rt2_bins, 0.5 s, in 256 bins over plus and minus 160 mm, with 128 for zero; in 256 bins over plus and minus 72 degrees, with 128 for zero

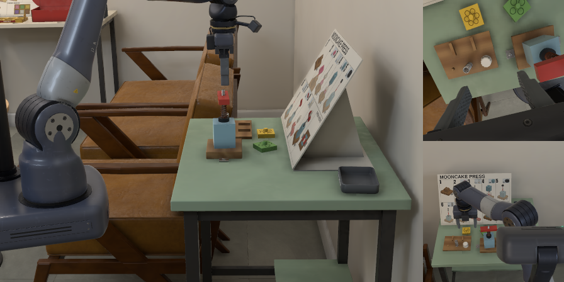R 520 206 171, 0 0 -100, -25 -97 0, 69. Camera 94 -1392 566, 22 92 -33, 97 -24 -2

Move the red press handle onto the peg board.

0 106 58 139 128 128 132 28
